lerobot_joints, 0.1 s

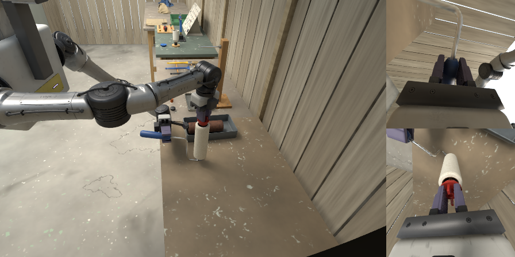R joints 91 -1 -86 40 88 -93 -91, 678 -4 256, 0 1 -100, 74 68 0, 17. L joints 31 27 -47 93 123 -33 10, 530 6 128, 24 -97 2, 1 2 100, 28. Torso joints 382. Base. Camera 654 -708 753, -1 78 -62, 100 5 4
{"right_j1.pos": 91.3, "right_j2.pos": -0.9, "right_j3.pos": -86.1, "right_j4.pos": 40.5, "right_j5.pos": 88.3, "right_j6.pos": -93.3, "right_j7.pos": -91.2, "right_grip.pos": 18, "left_j1.pos": 31.1, "left_j2.pos": 26.6, "left_j3.pos": -47.4, "left_j4.pos": 92.7, "left_j5.pos": 123.4, "left_j6.pos": -33.4, "left_j7.pos": 9.7, "left_grip.pos": 29, "t1.pos": 381.5, "forward.pos": 0.0, "left.pos": 0.0, "turn_left.pos": 0.0}

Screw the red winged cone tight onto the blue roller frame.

{"right_j1.pos": 90.8, "right_j2.pos": -0.9, "right_j3.pos": -86.2, "right_j4.pos": 40.4, "right_j5.pos": 87.9, "right_j6.pos": -92.8, "right_j7.pos": -91.3, "right_grip.pos": 0, "left_j1.pos": 30.9, "left_j2.pos": 26.5, "left_j3.pos": -47.2, "left_j4.pos": 92.6, "left_j5.pos": 123.5, "left_j6.pos": -33.5, "left_j7.pos": 9.3, "left_grip.pos": 1, "t1.pos": 381.5, "forward.pos": 0.0, "left.pos": 0.0, "turn_left.pos": 0.0}
